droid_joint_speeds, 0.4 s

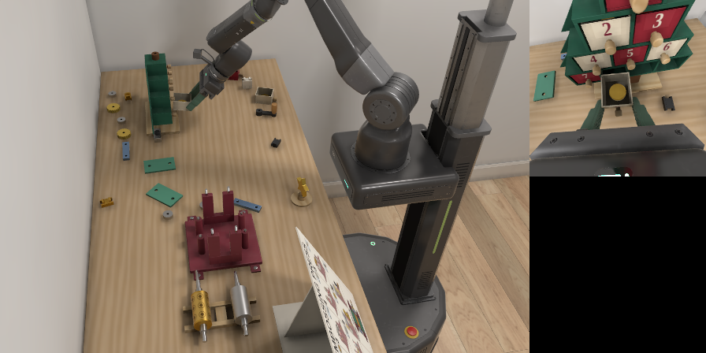R joints 41 52 81 65 25 -91, 564 -360 79, 66 -6 -75, -10 -100 0, 49. Torso joints 487. Base. Camera 627 1134 1097, -15 -73 -67, -98 19 2

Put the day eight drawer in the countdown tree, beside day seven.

[-0.01, 0.01, -0.03, -0.03, 0.00, 0.04, 0.58, 0.000, 0.000, 0.000, 0.000]
